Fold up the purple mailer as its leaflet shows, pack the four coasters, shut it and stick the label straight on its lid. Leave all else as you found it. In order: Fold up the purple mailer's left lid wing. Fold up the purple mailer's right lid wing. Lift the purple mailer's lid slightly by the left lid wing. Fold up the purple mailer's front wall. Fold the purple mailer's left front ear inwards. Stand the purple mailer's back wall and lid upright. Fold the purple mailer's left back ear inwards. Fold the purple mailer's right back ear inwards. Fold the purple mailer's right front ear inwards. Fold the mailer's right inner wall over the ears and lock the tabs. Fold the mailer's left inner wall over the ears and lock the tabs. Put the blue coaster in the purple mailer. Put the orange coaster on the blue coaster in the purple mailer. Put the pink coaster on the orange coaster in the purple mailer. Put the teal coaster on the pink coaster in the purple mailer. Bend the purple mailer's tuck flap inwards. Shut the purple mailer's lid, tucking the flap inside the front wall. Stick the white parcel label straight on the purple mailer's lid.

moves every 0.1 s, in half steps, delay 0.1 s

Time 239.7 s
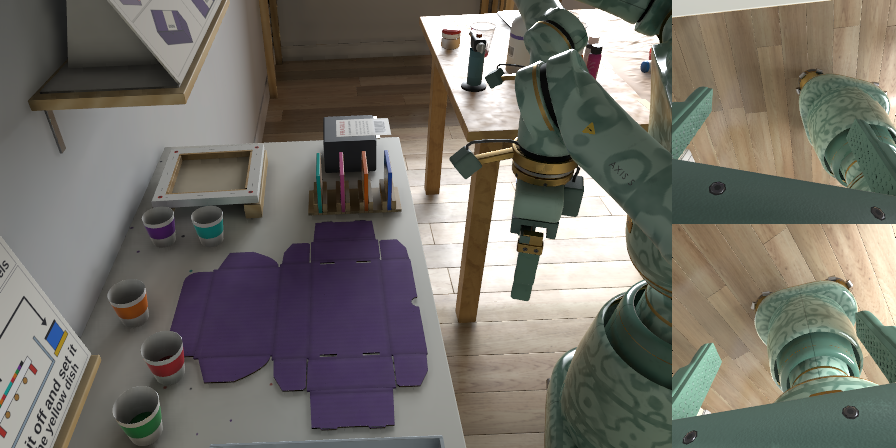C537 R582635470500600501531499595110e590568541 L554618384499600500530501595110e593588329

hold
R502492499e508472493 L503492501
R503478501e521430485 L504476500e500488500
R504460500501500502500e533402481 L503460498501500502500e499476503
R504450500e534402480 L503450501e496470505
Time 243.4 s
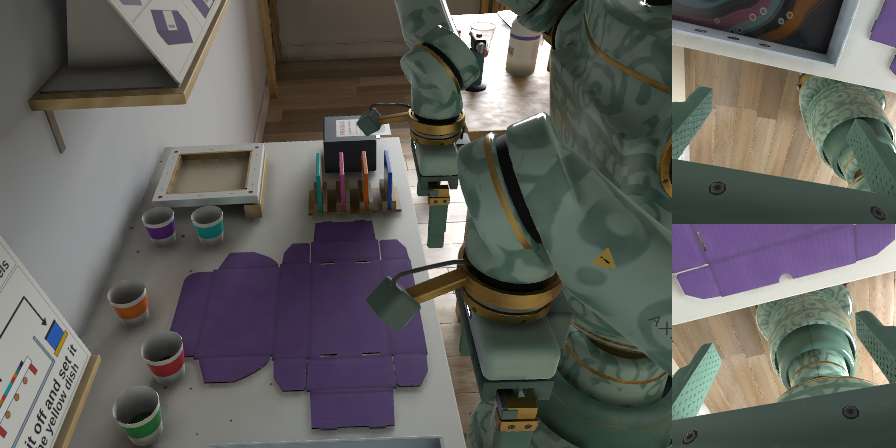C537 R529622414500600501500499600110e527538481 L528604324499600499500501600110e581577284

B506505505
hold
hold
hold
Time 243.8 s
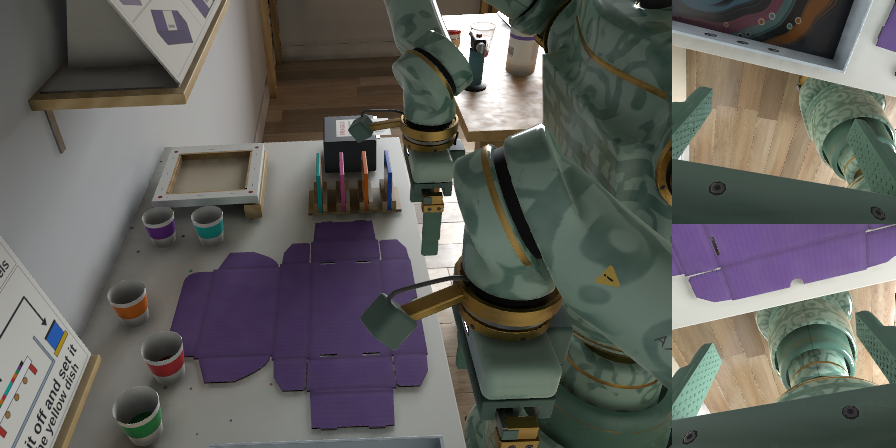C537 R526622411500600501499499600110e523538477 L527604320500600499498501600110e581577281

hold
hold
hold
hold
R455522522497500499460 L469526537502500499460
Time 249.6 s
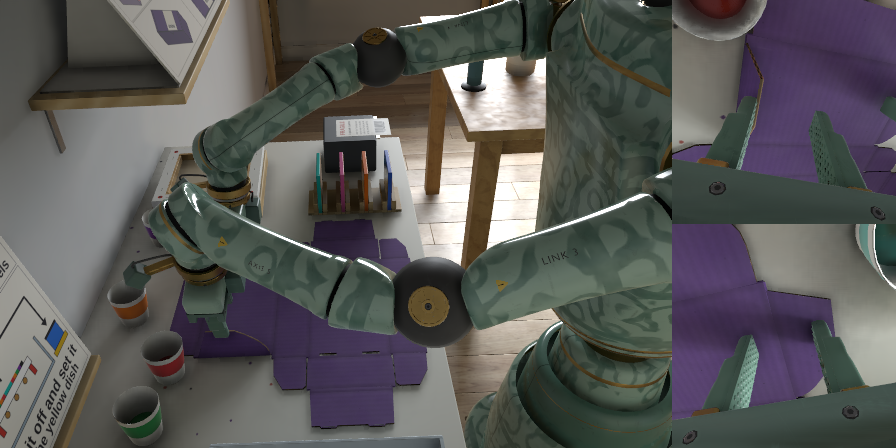C537 R453663441499600493498507600045e514588478 L454651399499596528498472596044e521607358

L498534513514500501500
L500526512
L500518507
hold
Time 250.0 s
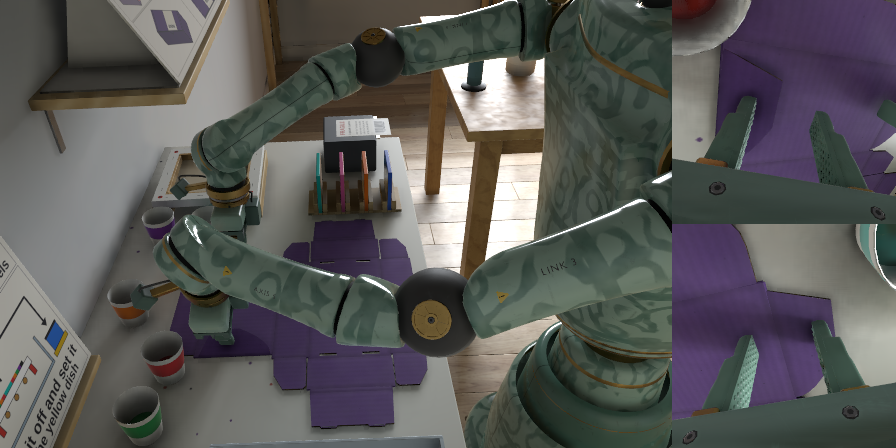C537 R453663441499600493498507600045e514588478 L454659402499593537499463593046e523611358

hold
R502500496 L499512503
R502486499 L499514503
R501484502
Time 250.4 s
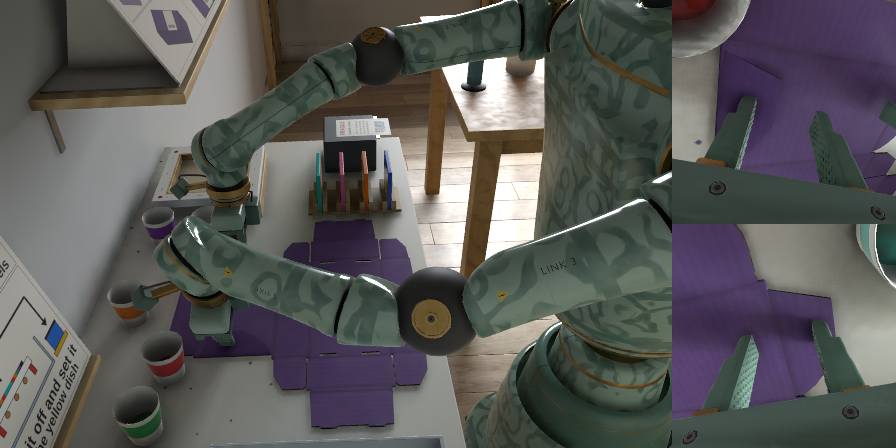C537 R454662441500600492498508600045e514588479 L454660402499593537499463593045e523610358

R499490510
R498498520
R497502527
R497506523
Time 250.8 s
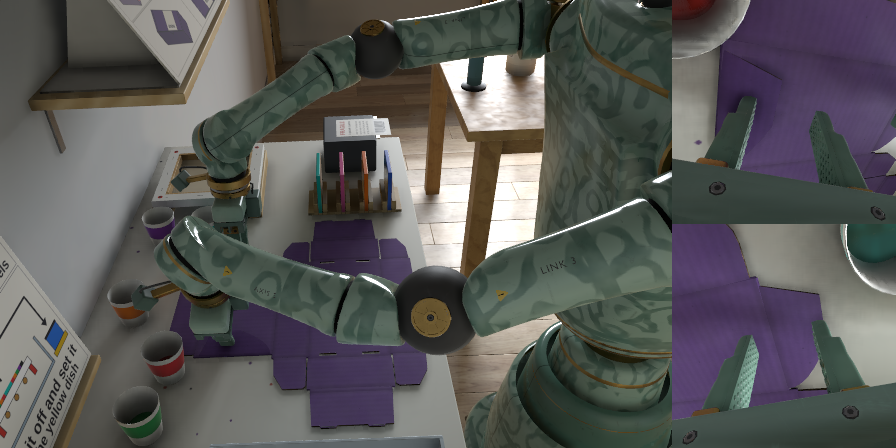C537 R454660444500600491498509600045e514586482 L454660402499593536499464593045e523610359

R498510513
R498516504
R498520501
R500516500
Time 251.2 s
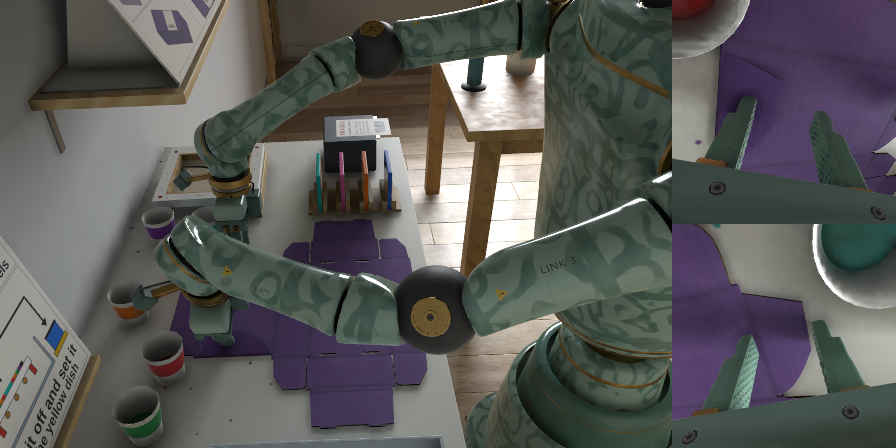C537 R454663447500600491498509600045e514587484 L454660402499593536499464593045e523610359

hold
hold
R500506493
R501504486
R500504481
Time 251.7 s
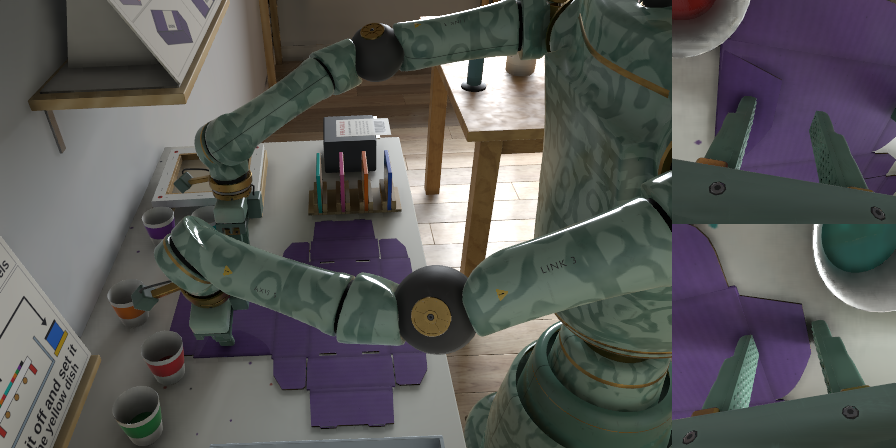C537 R454663446500600492499508600046e514588484 L454660402499593536499464593045e523610359

R500502484
R499498487
R499492487
R500484484
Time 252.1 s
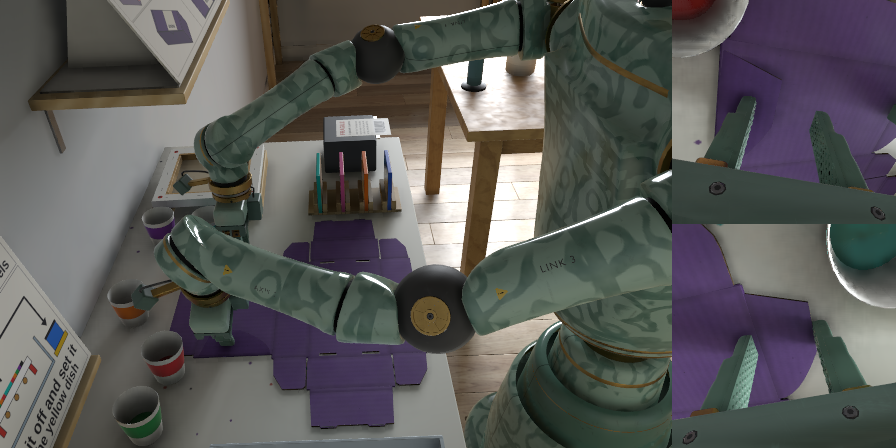C537 R454663445500600493499507600047e514588482 L454660402499593536499464593045e523610359

R500478481
R500474477e498478497
R502472471
R502474464491500501500
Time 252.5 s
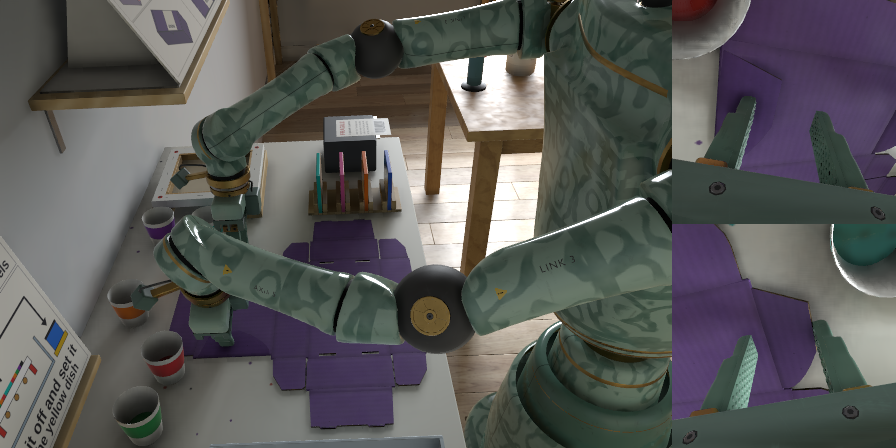C537 R454659444500600493499507600047e514585482 L454660401499593536499464593046e523610359

R502480457486500499500
R502490452478498499500
R503498450471498498500
R501514455468500498500
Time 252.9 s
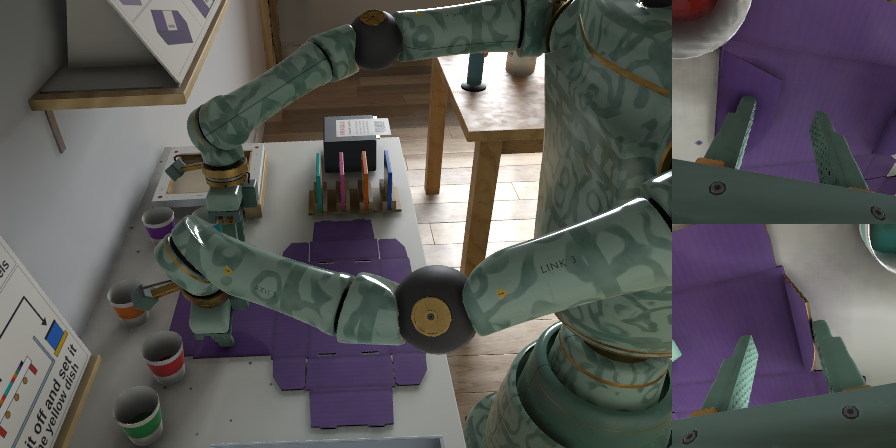C537 R454653439499599488499512599046e514582482 L454660401499593536499464593045e523610358

R501526462470500497500
R502538471476500498500
R501544483481500500500 L501514502
R499532487
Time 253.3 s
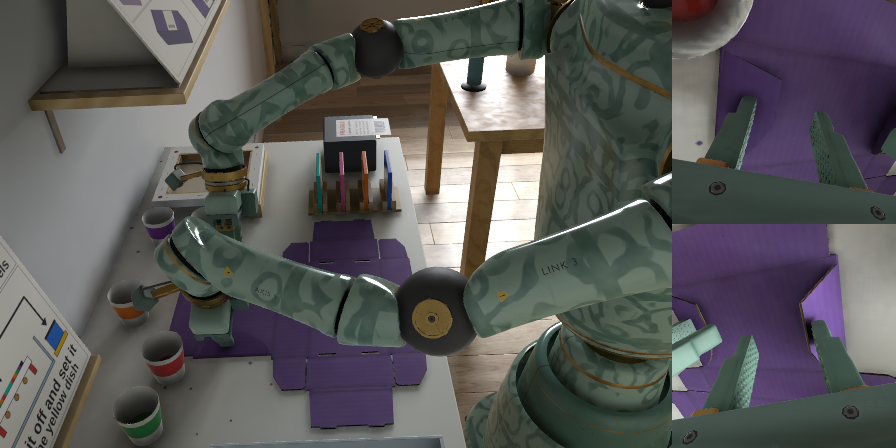C537 R454655429501594467498533594045e514587483 L454660401499593537499463593045e523610358

R499526491
R499518494
hold
hold
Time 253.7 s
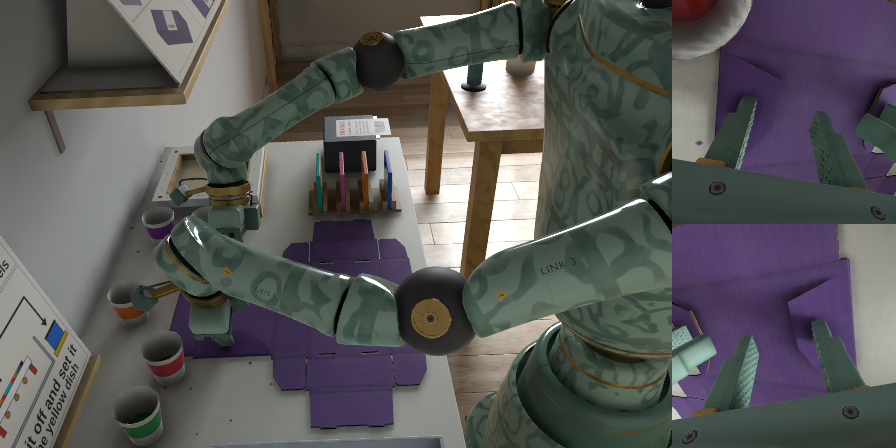C537 R454660428500593463498537593045e515591482 L454660401499593536499464593045e523610358

B499500500
B491502500
B476505500
B463508500
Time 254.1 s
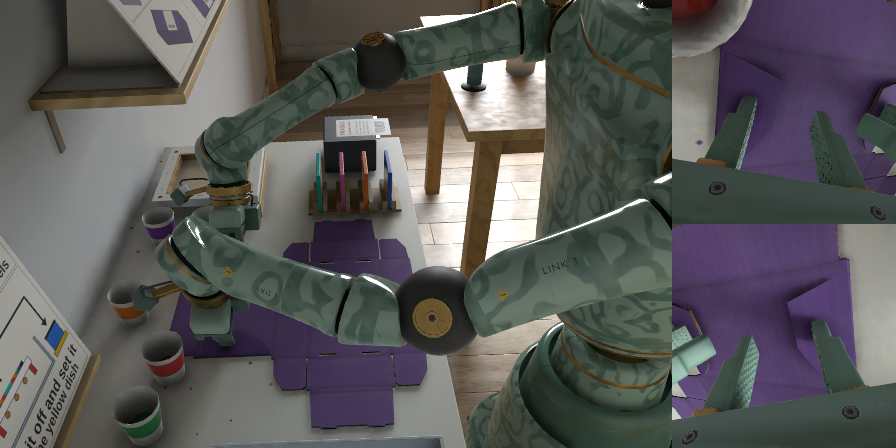C537 R455660428500593463499537593045e516591482 L455660401499593536499464593045e524610358

B458510500
B464509501
B478505501
hold
